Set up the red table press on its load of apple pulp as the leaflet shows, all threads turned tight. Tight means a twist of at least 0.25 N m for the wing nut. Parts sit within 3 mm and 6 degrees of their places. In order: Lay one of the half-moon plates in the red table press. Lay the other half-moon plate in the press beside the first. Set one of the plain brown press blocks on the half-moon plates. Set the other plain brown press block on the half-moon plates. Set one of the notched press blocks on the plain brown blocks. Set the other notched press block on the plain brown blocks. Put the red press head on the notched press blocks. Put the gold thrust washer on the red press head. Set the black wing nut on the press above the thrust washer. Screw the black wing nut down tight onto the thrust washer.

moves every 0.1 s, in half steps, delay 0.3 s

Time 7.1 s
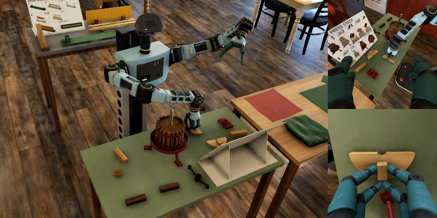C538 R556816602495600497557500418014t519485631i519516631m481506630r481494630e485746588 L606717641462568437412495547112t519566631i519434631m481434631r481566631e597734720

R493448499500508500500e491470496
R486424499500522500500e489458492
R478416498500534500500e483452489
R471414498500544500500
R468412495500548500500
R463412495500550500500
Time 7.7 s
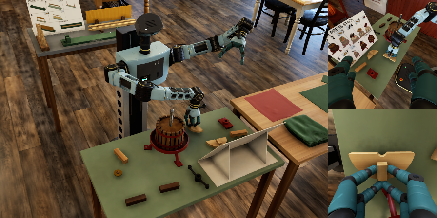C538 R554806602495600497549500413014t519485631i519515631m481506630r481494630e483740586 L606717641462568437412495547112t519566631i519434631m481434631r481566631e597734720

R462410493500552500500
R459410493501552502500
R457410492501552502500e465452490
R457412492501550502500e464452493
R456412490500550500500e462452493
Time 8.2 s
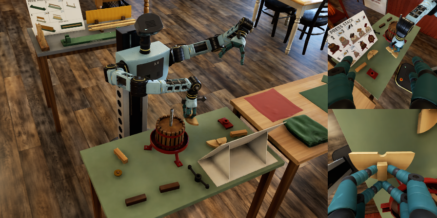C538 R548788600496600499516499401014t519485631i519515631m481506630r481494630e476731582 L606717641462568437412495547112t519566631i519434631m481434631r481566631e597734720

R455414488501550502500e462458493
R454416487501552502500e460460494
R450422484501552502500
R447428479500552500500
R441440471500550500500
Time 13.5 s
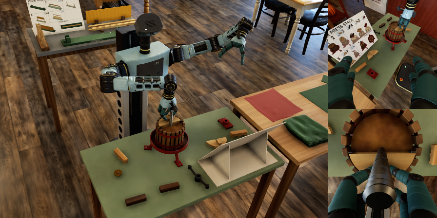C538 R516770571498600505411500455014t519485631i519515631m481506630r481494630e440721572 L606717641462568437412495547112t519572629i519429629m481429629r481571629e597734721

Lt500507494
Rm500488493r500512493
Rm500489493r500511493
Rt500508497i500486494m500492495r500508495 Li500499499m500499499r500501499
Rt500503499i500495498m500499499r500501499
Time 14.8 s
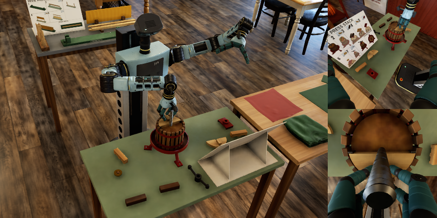C538 R516770571498600505411500455034t519474631i519524632m481519631r481481631e440721572 L606717641462568437412495547112t519592615i519407614m481407614r481593614e597734721

R496496502t500499500m500502500r500498500 L495502496t500494504i500507505m500507505r500493505
R496476502t500499500m500501500r500499500 L493522472498494501500t500487509i500513509m500513509r500487509
R496454500 L490546441494488501500t500487508i500513508m500513508r500487508
R493430499499498498500 L488568415490484503500t500489507i500512508m500512508r500488508
R483424498494494497500 L486580400488480502500t500491506i500510507m500510507r500490507
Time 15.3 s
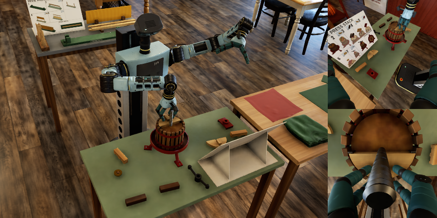C538 R516770571498600505411500455039t519473631i519528631m481528631r481472631e440721572 L606717641462568437412495547112t519590616i519408615m481408615r481592615e597734721

R462444493484488491500 L484586392488480502500t500487507i500513508m500513508r500487508
R438476486473482485500 L483588391488478502500t500487505i500514506m500514506r500486506
R417510470469478481500 L482588389488478502500t500487503i500515504m500515504r500485504
R408530457468476479500e369534504 L482588389487478501500t500488501i500512502m500512502r500488502
R405546443467474477500e362552510 L482590389487478501500t500488500i500514501m500514501r500486501
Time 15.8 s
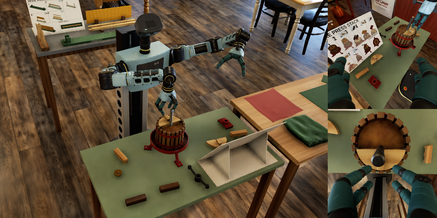C538 R513758570501600500413501451039t519472631i519528631m481528631r481472631e434717574 L605731622469563429407496537112t519569629i519428628m481428628r481572628e598739721

R405554436469474476500e359566521 L482590389487478501500t500489500i500512500m500512500r500488500
R408558432469474474500 L482590389487476501500t500489500i500512500m500512500r500488500
R409562431469474474500 L484590388486476499500t500488500i500511500m500511500r500489500
R415568433471476473500 L484590388486476499500t500489500i500512500m500512500r500488500e507516434
R419572433471476473500 L485590390486478499500t500489500i500512500m500512500r500488500e504512429
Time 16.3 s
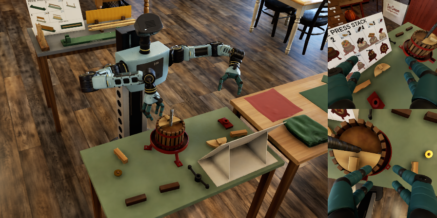C538 R495765560519596479423501436039t519472631i519528631m481528631r481472631e406728576 L602749599480557420403497522085t519549631i519448631m481448631r481552631e600743713

R424576432472476470500 L483588391486478499500t500488500i500512500m500512500r500488500e501512419
R426578431472476470500 L485590390486476499500t500495500i500512500m500512500r500488500
R428578432474476469500 L483588391486476499500t500495500i500505500m500505500r500495500
R429576434475476468500 L483586395487478498500i500505500m500505500r500495500
R437570439479478470500 L485574407489482497500t500493499i500507499m500507499r500493499
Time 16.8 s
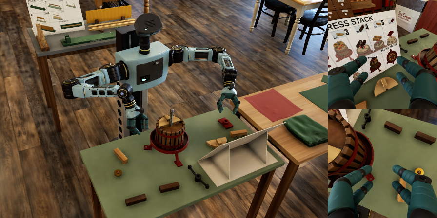C538 R479779545543584466436501423039t519472631i519528631m481528631r481472631e382747592 L600768576493550414400498507050t519531631i519465631m481465631r481535631e601746698

R446558448483482473500 L489560426489484497500t500499500i500501500m500501500r500499500
R463536466488490482500 L493540454i500501500m500501500r500499500
R479518482 Li500499500m500499500r500501500
hold
hold
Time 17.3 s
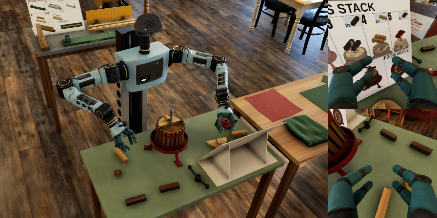C538 R467794532564567463449501414039t519472631i519528631m481528631r481472631e374754605 L597783556505544410400500494038t519527631i519473631m481473631r481527631e597753682

R501498502
hold
hold
hold
R503498505 L500498504
hold
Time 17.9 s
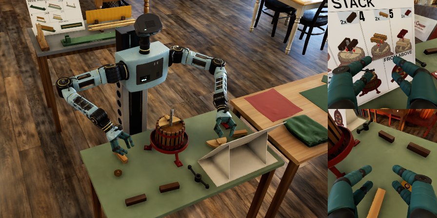C538 R465795531566565462450501413039t519472631i519528631m481528631r481472631e374754605 L597785554507542410400500492040t519528631i519472631m481472631r481528631e597754681

hold
hold
R501498502
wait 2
B499496504
B496485516
B493470533
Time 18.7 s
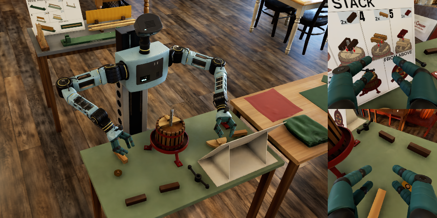C538 R465795531566565462450501413039t519472631i519528631m481528631r481472631e374754605 L597784555507542410400500492040t519528631i519472631m481472631r481528631e597754681

B491457547
B489448556
B489445559
B490449555
B491458545
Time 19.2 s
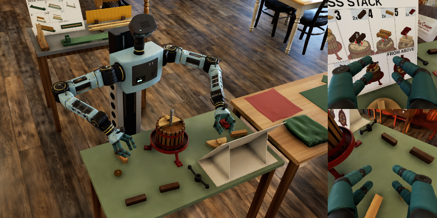C538 R469795525570565471461500408039t519472631i519528631m481528631r481472631e369754587 L597784564518542411402500480040t519528631i519472631m481472631r481528631e581754689

B494472530
B497488514
hold
hold
hold
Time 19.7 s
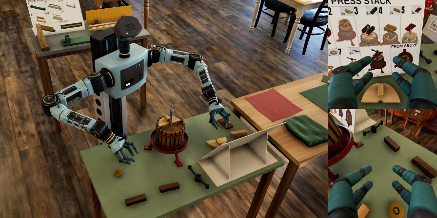C538 R473795517574565481474501403039t519472631i519528631m481528631r481472631e367754565 L594784574530542415406500467040t519528631i519472631m481472631r481528631e562754696

hold
hold
hold
hold
hold
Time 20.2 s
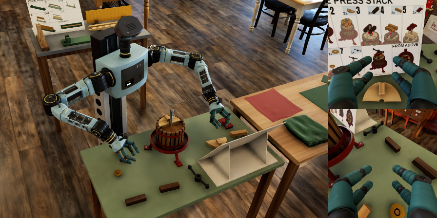C538 R474795518574565481474501403039t519472631i519528631m481528631r481472631e367754566 L595784574530542414406500467040t519528631i519472631m481472631r481528631e563754696

hold
L499504503
L499532503
L499564503
L496582502
L496580502
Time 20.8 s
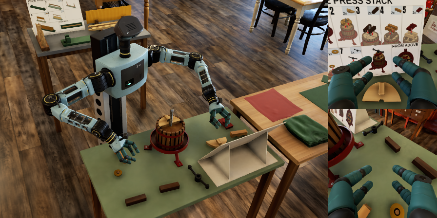C538 R474795518574565481474501403039t519472631i519528631m481528631r481472631e367754566 L595785574530542414406500467040t519528631i519472631m481472631r481528631e562754696

L496556502
hold
hold
L499500503
hold
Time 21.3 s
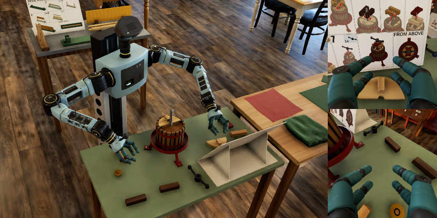C538 R474795518574565481474501403039t519472631i519528631m481528631r481472631e367754566 L595798574530542414406500467040t519528631i519472631m481472631r481528631e561762695

hold
L501526502
L504554503
L504574503
L504572503t500494500i500505500m500505500r500495500
L501552502
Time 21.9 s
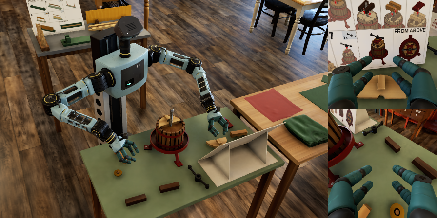C538 R474795518574565481474501403039t519472631i519528631m481528631r481472631e367754566 L595801574530542414406500467040t519528631i519472631m481472631r481528631e561763695

L499530503t500494500i500505500m500505500r500495500
Lt500494500i500505500m500505500r500495500
Lt500494500i500505500m500505500r500495500
Lt500494500i500505500m500505500r500495500
Lt500494500i500505500m500505500r500495500
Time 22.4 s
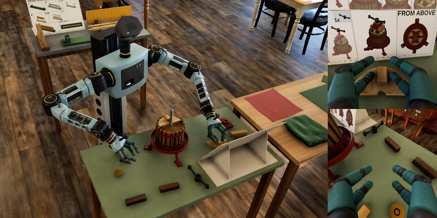C538 R474795518574565481474501403039t519472631i519528631m481528631r481472631e367754566 L595813574530542414406500467027t519521631i519478631m481478631r481522631e559770693

Lt500494500i500505500m500505500r500495500
Lt500494500i500505500m500505500r500495500
Lt500494500i500505500m500499500r500500499
Lt500494500i500505500m500499500r500501500
Lt500495500i500505500
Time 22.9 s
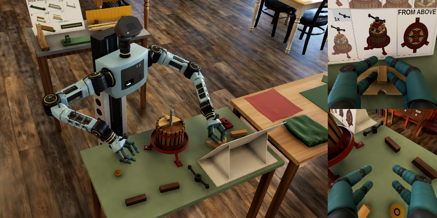C538 R474795518574565481474501403039t519472631i519528631m481528631r481472631e367754566 L595813574530542414406500467010t519511631i519485631m481483631r481517632e559770693

Li500505500
Li500505500m500501500
Li500505500
Lt500497499i500503499m500504499r500496499
Lt500495498i500505497m500506498r500493498
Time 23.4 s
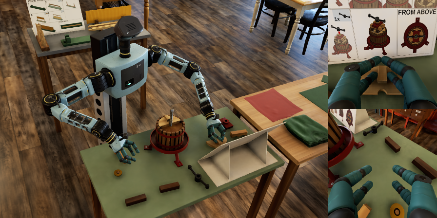C538 R474795518574565481474501403039t519472631i519528631m481528631r481472631e367754566 L595813574530542414406500467000t519505632i519491631m481482631r481518631e559770693

Lm500506498
Lt500495498m500506498
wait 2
L496472502
L492444498t500497498
L475410491500498500500i500505498e513460507
L456390483500496500500
L437380473500496500500
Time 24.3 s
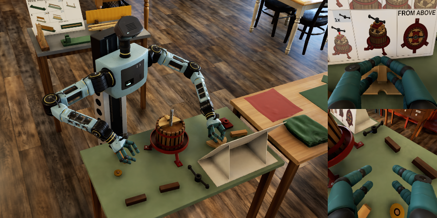C538 R474795518574565481474501403039t519472631i519528631m481528631r481472631e367754566 L595810574530542415406500467000t519503631i519491631m481484631r481516631e559769693

L428378469500496500500
L419380465500496500500t500497499
L416384464500496500500i500504498
L413386463500496500500
L413388463500496500500e495458446
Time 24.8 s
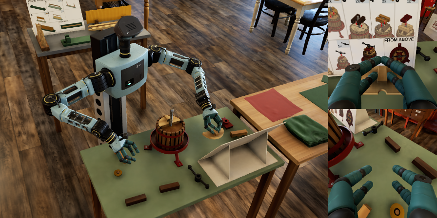C538 R474795518574565481474501403039t519472631i519528631m481528631r481472631e367754566 L584787569533542416407500464000t519504631i519491631m481484631r481516631e561761692

L411390462500496500500e491450439
L408390462499496498500t500498498
L405392464497496499500
L403394465498496501500
L399398467500496500500
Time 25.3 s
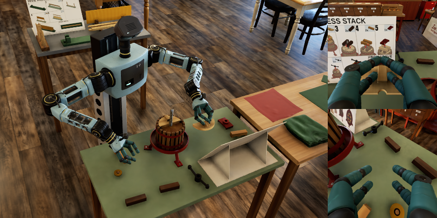C538 R474795518574565481474501403039t519472631i519528631m481528631r481472631e367754566 L566765561535543417408500461000t519504631i519491631m481484631r481517631e560753681

L397402466500496500500
L391406469500494500500
L390414474
L387434482500494500500t500498499
L394464490
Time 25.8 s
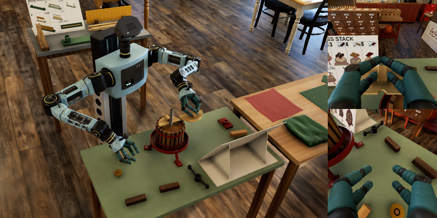C538 R474795518574565480474501403039t519472631i519528631m481528631r481472631e367754566 L545744553538542418409500458000t519504630i519491631m481484631r481516631e553742666

L423506497500496500500
L455544502
L482570505
L496580505
L498582505
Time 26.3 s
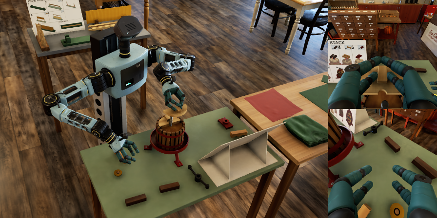C538 R474795518574565481474501403039t519472631i519528631m481528631r481472631e367754566 L526739550541543419411500455000t519504630i519491630m481484631r481517631e545736656

L498580505
L497572506
L497560506i500503498
L498538505
L500518504
